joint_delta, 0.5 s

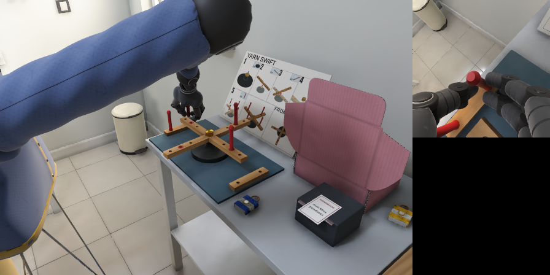R joints 111 6 -113 107 -31 4 -131, 643 337 72, 5 57 -82, 84 -47 -28, 7, tips 0 -16 176, 15 15 179, -15 13 178. Torso joints 519. Base. Camera 462 -778 617, 19 84 -50, 97 -25 -4

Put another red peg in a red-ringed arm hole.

R508503507501495508505493t500504499i500496499m500494499 B500500500
